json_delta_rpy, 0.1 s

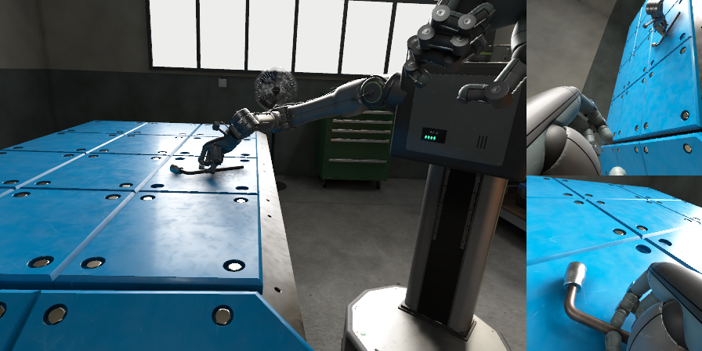R 479 -705 32, 35 -8 -93, -18 -98 2, 0, tips 21 42 128, 22 66 130, 8 53 75, -12 52 66, -26 50 60. L 808 139 380, 46 -31 -84, 17 95 -26, 19, tips 20 -30 128, 20 -82 130, 7 -52 88, -12 -48 78, -26 -47 71. Camera 1206 260 398, -70 -65 -29, -69 73 4

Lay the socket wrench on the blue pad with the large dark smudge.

{"right": {"position": {"x": 0.0, "y": 0.2, "z": -0.9}}}
